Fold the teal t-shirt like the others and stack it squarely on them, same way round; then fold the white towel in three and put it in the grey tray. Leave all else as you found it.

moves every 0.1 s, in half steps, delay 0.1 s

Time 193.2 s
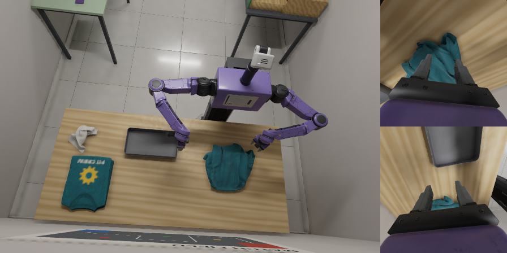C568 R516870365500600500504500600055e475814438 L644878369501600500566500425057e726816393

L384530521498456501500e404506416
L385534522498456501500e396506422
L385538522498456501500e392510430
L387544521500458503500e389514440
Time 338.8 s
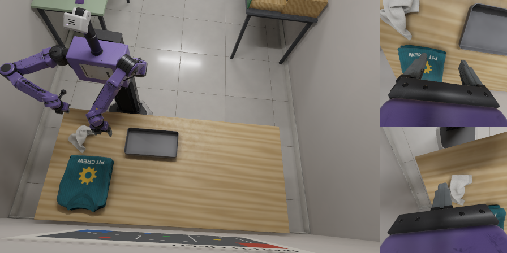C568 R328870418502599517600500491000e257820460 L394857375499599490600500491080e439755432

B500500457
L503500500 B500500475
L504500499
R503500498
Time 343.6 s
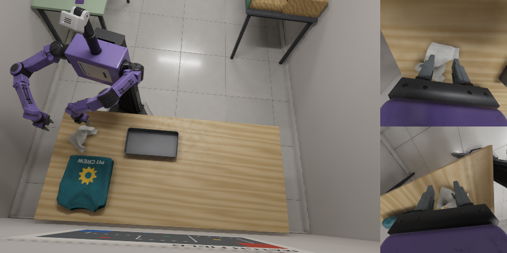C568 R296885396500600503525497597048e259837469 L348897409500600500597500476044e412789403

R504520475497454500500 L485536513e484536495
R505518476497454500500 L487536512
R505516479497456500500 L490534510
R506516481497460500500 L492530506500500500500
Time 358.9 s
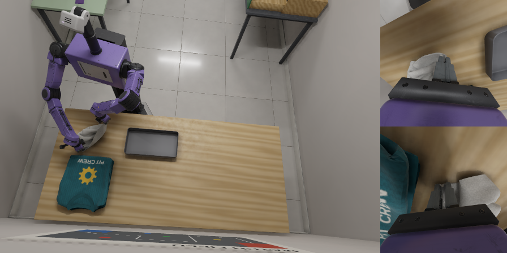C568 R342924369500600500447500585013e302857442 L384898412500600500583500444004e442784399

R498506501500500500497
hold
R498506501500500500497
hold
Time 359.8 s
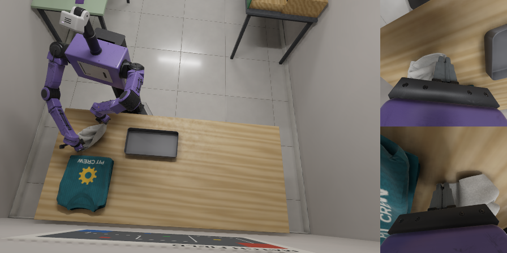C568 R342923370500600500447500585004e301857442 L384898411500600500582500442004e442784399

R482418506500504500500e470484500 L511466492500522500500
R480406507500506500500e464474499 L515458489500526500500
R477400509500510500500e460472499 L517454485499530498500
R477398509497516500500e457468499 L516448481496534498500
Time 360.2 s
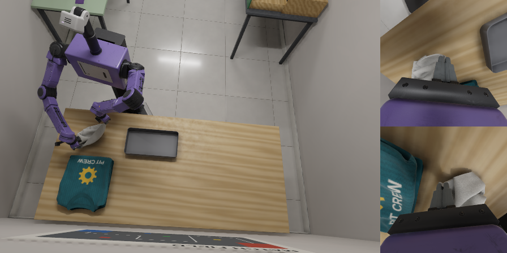C568 R339911370500600499450501586004e296855443 L386892410500600500574500433004e447782400

R474396512497520500500e454466501 L516446474493536498500
R473396514494522499500e452462503 L516442468493536498500
R474396519494524499500e454460504 L517440463493536498500
R475396520494524499500e454454504 L518436457493536498500
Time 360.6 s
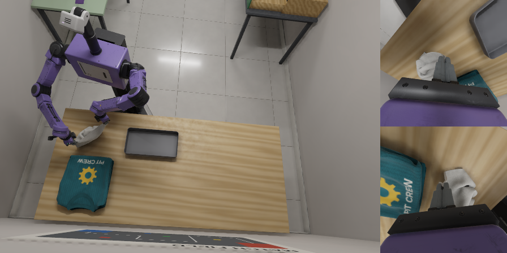C568 R335895372500600497458503591004e289850443 L388884406500600497561498420004e454779403

R478396521494524499500e455452506 L517434455493536498500
R479396523494524499500e458448503 L517430453493536498500
R483396520494524499500e462446503 L516428454490536497500
R486396518492524499500e465446503 L515424452489536495500
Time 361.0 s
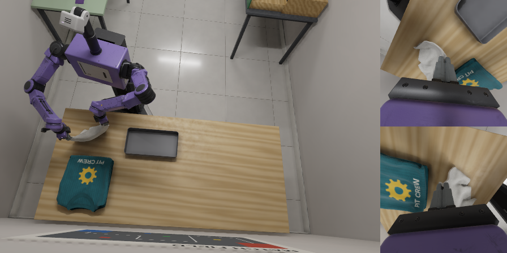C568 R332879375500600493470507595004e282843444 L391874399500600494544494411004e463778406

R489396515486524498500 L513422451484536495500
R492396513479524495500 L511418447480536493500
R492396513476524495500e467450512 L510412443475534493500
R494396512474524494500e471452511 L509406441472534493500
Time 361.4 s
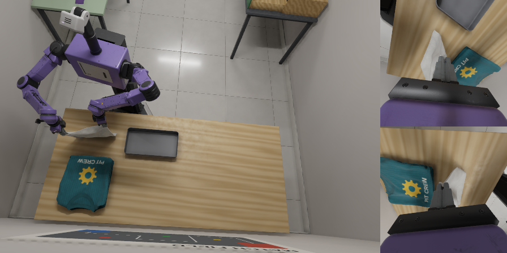C568 R330863378500599485483515597004e277834445 L393861391500599485526486405004e469775410

R494394509474524494500e475454510 L508402442472534493500
R495394506472524496500e480450507 L507400445471534491500
R498394504472522496500e481454509 L506396451471532491500
R498394501472520496500e486452505 L505396459470528492500e523488528
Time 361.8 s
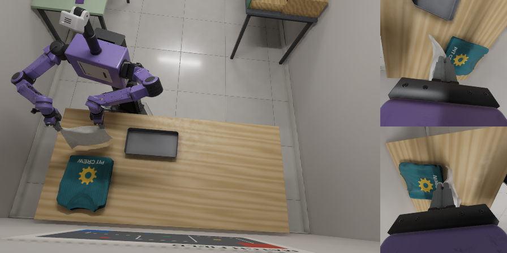C568 R329846379500596471496529595004e272827447 L394846382500596471508471405004e473772415

R499392496470514497500e491456501 L504394468469520495500
R500392493467508499500e492458503 L503394473466512498500
R499398491467504499500e496468501 L503398478467504499500
R499406491468502501500e497474502 L501406482468502501500e508472531
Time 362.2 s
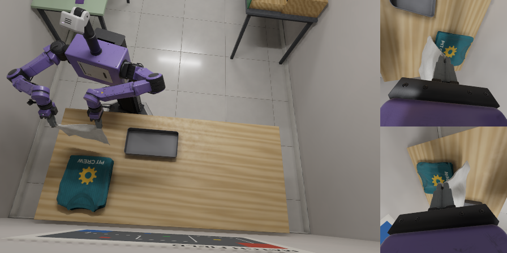C568 R329830378498590456503544590004e270820447 L395830377498590456497456410004e476771420

R498426494476500500500 L501426487476500500500e504480526
R500442493481500501500 L500442493480500500500e504480519
R501466494488500501500 L499466496
R500484497493500500500
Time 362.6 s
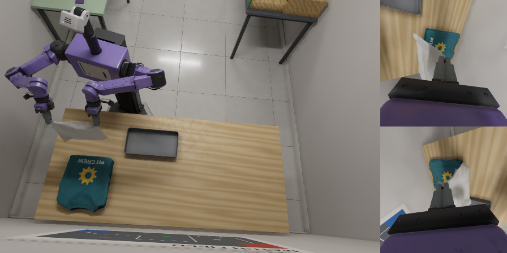C568 R329818377498583445503555583004e270816447 L395818375498583444497444417004e477767424

hold
R500498500
hold
hold
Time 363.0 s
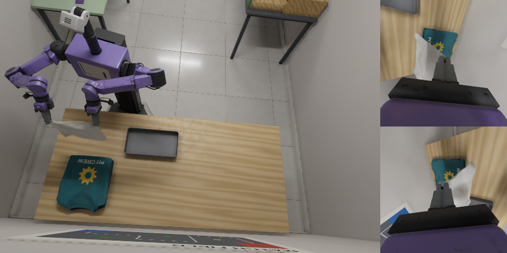C568 R329817377498582443503557582004e270816447 L395817375498582443497443418004e477766425

hold
hold
hold
hold
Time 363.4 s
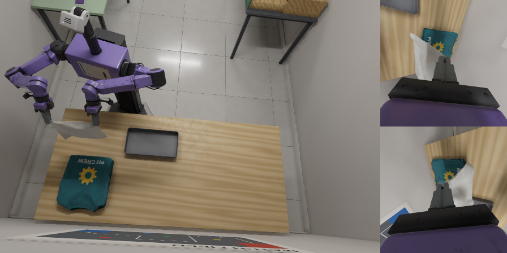C568 R329817377498582443503557582004e270816447 L395817375498582443497443418004e477766425

hold
hold
hold
hold
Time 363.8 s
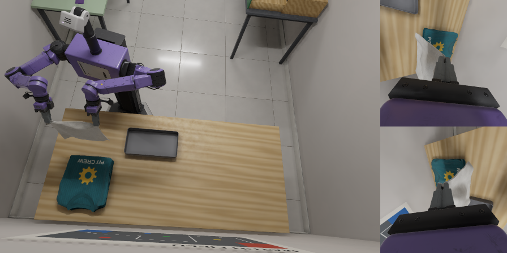C568 R329817377498582443503557582004e270816447 L395817375498582443497443418004e477766424

hold
hold
hold
hold
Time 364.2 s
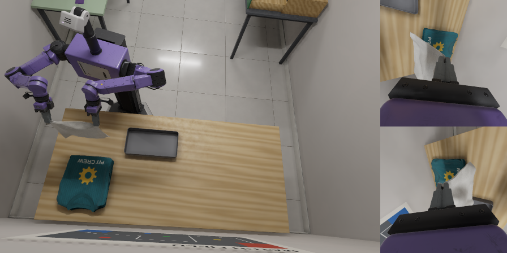C568 R329817377498582443503557582004e270816447 L395817375498582443497443418004e477766424

hold
hold
hold
hold
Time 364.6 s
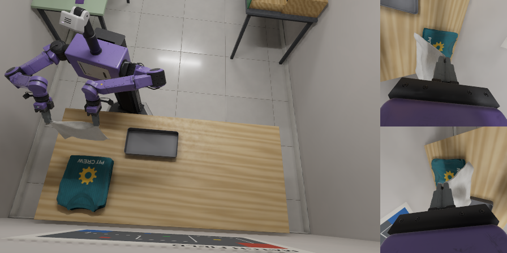C568 R329817377498582443503557582004e270816447 L395817375498582443497443418004e477766424

hold
hold
hold
hold
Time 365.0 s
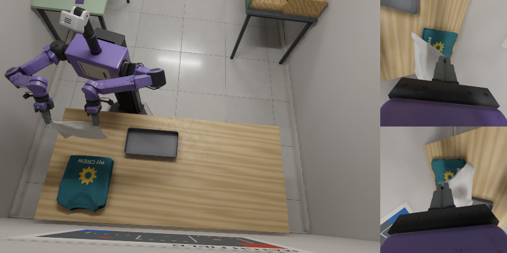C568 R329817377498582443503557582004e270816447 L395817375498582443497443418004e477766424

hold
hold
hold
hold
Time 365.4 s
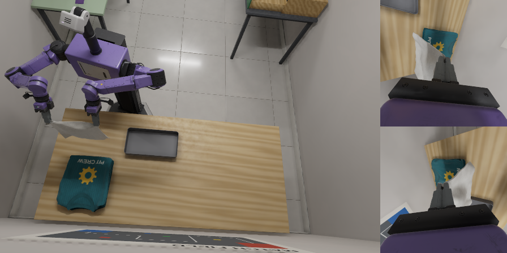C568 R329817377498582443503557582004e270816447 L395817375498582443497443418004e477766424

hold
hold
hold
hold
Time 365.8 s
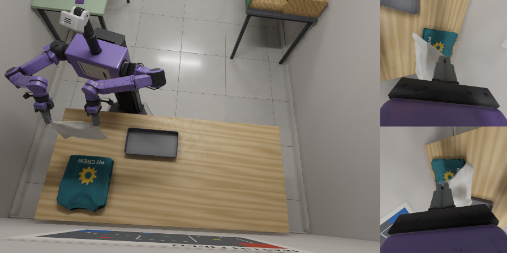C568 R329817377498582443503557582004e270816447 L395817375498582443497443418004e477766424

hold
hold
hold
hold
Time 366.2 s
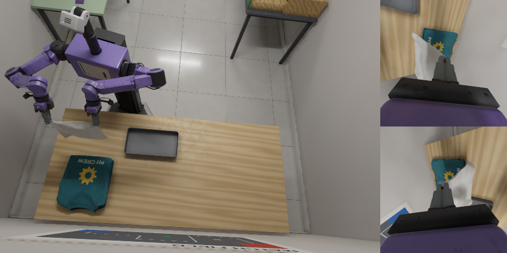C568 R329817377498582443503557582004e270816447 L395817375498582443497443418004e477766424

hold
hold
hold
hold
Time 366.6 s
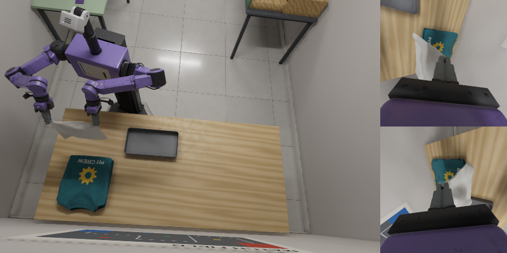C568 R329817377498582443503557582004e270816447 L395817375498582443497443418004e477766424

hold
hold
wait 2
R500506497500500500500 L502506496
R500516493503500500500 L501516492503500500500
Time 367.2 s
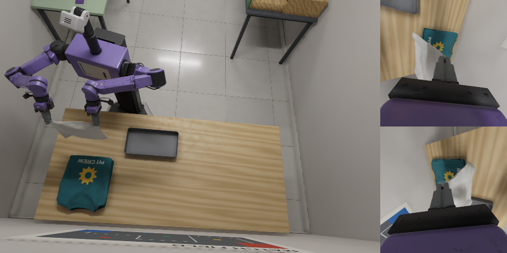C568 R329817377498582443503557582004e270816447 L395817375498582443497443418004e477766424

R498532487507500500500 L502532486507500500500
R496546481512500499500 L503546480512500499500
R495560476514500499500e510528493 L502560476514500499500
R496568474517500500500e515532489 L502570476517500500500e494526468
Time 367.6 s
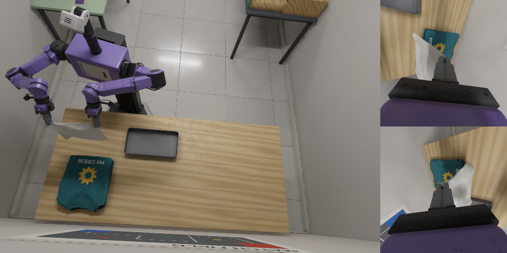C568 R329821376498584445503555584004e271817447 L395821373498584445497445416004e477768423

R498574477517500500500e515536489 L501574477517500500500e494530465
R499578481519500499500e515532489 L501578482520500500500
R499580486519500499500e511534495 L502578486520500500500
R497580490520500500500e512530493 L502580489520500500500
